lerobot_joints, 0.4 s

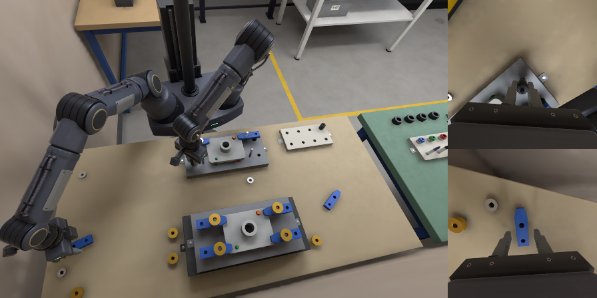R joints 19 50 -30 50 7 71 42, 538 -540 35, 0 0 -100, -99 -16 0, 48. L joints -36 48 13 92 -28 59 11, 382 -99 64, 0 0 -100, -80 -60 0, 21. Torso joints 513. Base. Camera 769 -155 833, -45 21 -87, 34 94 6
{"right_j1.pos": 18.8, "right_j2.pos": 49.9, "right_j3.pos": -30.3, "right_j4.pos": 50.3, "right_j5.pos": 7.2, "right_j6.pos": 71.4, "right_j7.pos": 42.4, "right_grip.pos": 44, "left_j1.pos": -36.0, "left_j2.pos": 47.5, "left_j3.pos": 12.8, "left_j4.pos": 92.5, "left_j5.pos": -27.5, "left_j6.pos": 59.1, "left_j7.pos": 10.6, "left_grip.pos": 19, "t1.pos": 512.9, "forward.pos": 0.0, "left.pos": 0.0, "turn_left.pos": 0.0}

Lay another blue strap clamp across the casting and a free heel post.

{"right_j1.pos": 19.1, "right_j2.pos": 50.6, "right_j3.pos": -30.1, "right_j4.pos": 50.9, "right_j5.pos": 7.3, "right_j6.pos": 70.1, "right_j7.pos": 42.3, "right_grip.pos": 44, "left_j1.pos": -36.0, "left_j2.pos": 48.3, "left_j3.pos": 12.4, "left_j4.pos": 93.0, "left_j5.pos": -27.9, "left_j6.pos": 57.8, "left_j7.pos": 10.9, "left_grip.pos": 0, "t1.pos": 512.9, "forward.pos": 0.1, "left.pos": -0.1, "turn_left.pos": 0.0}
